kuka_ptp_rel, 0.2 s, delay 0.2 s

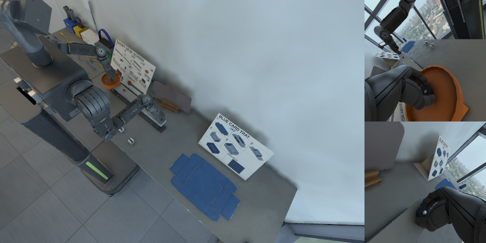R joints -5 -7 -1 95 -44 -81 78, 405 -254 138, 1 0 -100, 27 -96 0, 22, tips 15 22 105, 20 56 105, 5 57 105, -8 35 47, -18 35 42. L joints 29 46 -55 73 97 -66 -100, 409 247 142, 0 -1 -100, 25 97 -1, 21, tips 16 -23 104, 20 -56 105, 4 -57 106, -9 -36 47, -18 -35 43. Torso joints 937. Base. Camera -65 -666 1251, 44 21 -87, 62 -78 12

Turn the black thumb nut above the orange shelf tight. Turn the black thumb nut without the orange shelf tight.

R: PTP_REL {A1 -4.34, A2 8.62, A3 -5.09, A4 4.89, A5 10.10, A6 6.71, A7 -10.57}
R: GRIP(26.2)
R: SET_thumb({thumb_x 0.0, thumb_y -1.7, thumb_z -0.1})
R: SET_index({index_x 0.0, index_y 1.3, index_z 0.1})
R: SET_middle({middle_x 0.0, middle_y 1.3, middle_z 0.4})
L: PTP_REL {A1 -4.81, A2 5.05, A3 0.28, A4 8.02, A5 -0.37, A6 14.82, A7 16.85}
L: GRIP(24.5)
L: SET_thumb({thumb_x 0.0, thumb_y 1.3, thumb_z 0.1})
L: SET_index({index_x -0.5, index_y -1.9, index_z 0.0})
L: SET_middle({middle_x -0.2, middle_y -1.0, middle_z 0.0})
